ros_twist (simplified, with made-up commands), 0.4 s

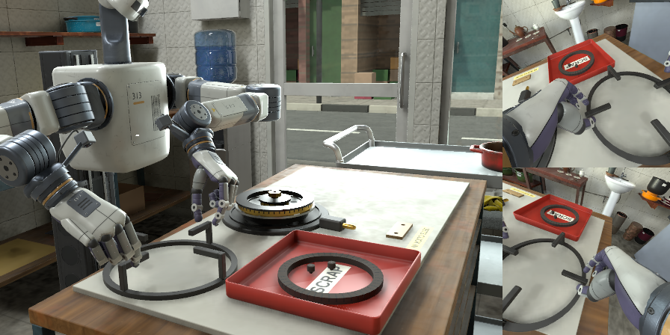R 399 -493 76, 6 37 -93, 98 -18 0, 16, tips 15 25 125, 15 68 125, 6 44 74, -10 40 66, -21 39 59. L 440 -274 78, -7 -37 -93, -98 18 0, 16, tips 15 -25 124, 15 -68 125, 6 -44 75, -10 -40 66, -21 -39 60. Base. Camera 895 -1125 406, -38 90 -23, 92 38 -3

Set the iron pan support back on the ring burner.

right_twist: {linear: {x: 0.000, y: -0.002, z: -0.016}, angular: {x: 0.00, y: 0.00, z: -0.02}}
right_gripper: {position: 0.016}
right_thumb: {thumb_x: 0.000, thumb_y: 0.000, thumb_z: 0.000}
right_index: {index_x: 0.000, index_y: 0.000, index_z: 0.000}
right_middle: {middle_x: 0.000, middle_y: 0.000, middle_z: 0.000}
right_ring: {ring_x: 0.000, ring_y: 0.000, ring_z: 0.000}
right_little: {little_x: 0.000, little_y: 0.000, little_z: 0.000}
left_twist: {linear: {x: 0.002, y: -0.001, z: -0.016}, angular: {x: 0.00, y: 0.00, z: 0.00}}
left_gripper: {position: 0.016}
left_thumb: {thumb_x: 0.000, thumb_y: 0.000, thumb_z: 0.000}
left_index: {index_x: 0.000, index_y: 0.000, index_z: 0.000}
left_middle: {middle_x: 0.000, middle_y: 0.000, middle_z: 0.000}
left_ring: {ring_x: 0.000, ring_y: 0.000, ring_z: 0.000}
left_little: {little_x: 0.000, little_y: 0.000, little_z: 0.000}
cmd_vel: {linear: {x: 0.000, y: 0.000}, angular: {z: 0.000}}
